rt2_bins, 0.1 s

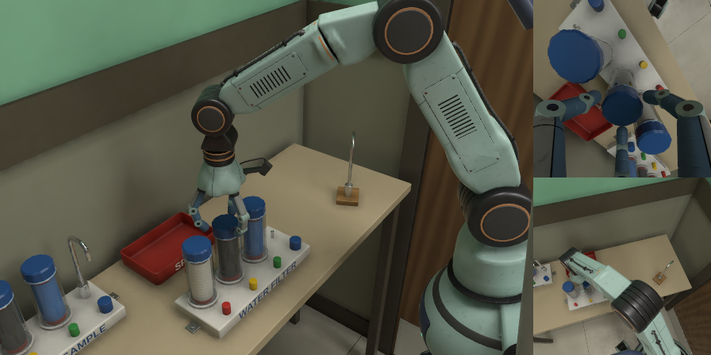R 471 84 997, 0 0 -100, -3 100 0, 65, tips 0 -40 146, 35 20 146, -35 20 146. Base. Camera 125 817 1619, 27 -80 -54, -95 -31 -2

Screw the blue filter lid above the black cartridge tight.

0 128 128 128 128 128 135 139 128 128 128 128 128 128 128 128 128 128 128 128
